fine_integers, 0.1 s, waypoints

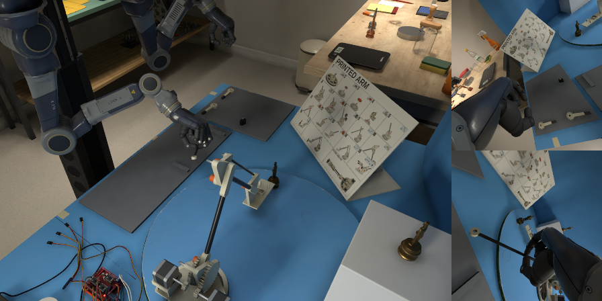R 431 -51 118, 28 -38 -88, 94 30 17, 0, tips 18 37 106, 20 52 108, 7 45 63, -10 43 56, -22 42 51. L 322 389 251, 0 0 -100, -100 1 0, 7, tips 17 -31 106, 18 -63 108, 7 -44 74, -10 -41 66, -22 -39 60. Base. Camera 831 -776 816, -30 70 -65, 92 39 -1
43087,-5082,11794,16150,21174,-1952,0,1763,3673,10593,1991,5185,10806,652,4472,6301,-1015,4330,5571,-2177,4156,5062,32236,38860,25142,-22111,22269,-55,682,1727,-3147,10641,1828,-6294,10797,662,-4364,7406,-1014,-4068,6612,-2155,-3925,5964,0,0,0

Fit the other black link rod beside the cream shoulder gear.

43677,-6688,12458,15161,21110,-2218,0,1835,4132,10378,2039,4717,10521,651,4349,6443,-1041,4270,5577,-2118,4110,5103,32244,38884,25132,-22066,22281,-37,697,1731,-3151,10640,1835,-6364,10797,662,-4367,7418,-1019,-4089,6569,-2078,-3930,5809,-5,-61,-2
